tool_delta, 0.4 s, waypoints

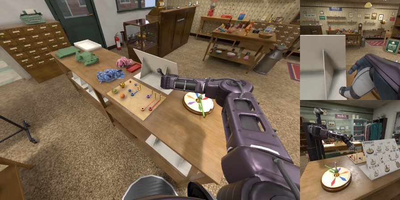R 129 415 573, -21 73 64, 89 -14 44, 22, tips 13 16 105, 13 63 105, 5 36 62, -8 34 55, -18 33 49. Base. Head -10 47. Camera 591, 0 73 68, 100 0 0

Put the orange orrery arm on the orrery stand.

R492488522494502504499t500500500i500500500m500500500r500499499l500500500 B500500500
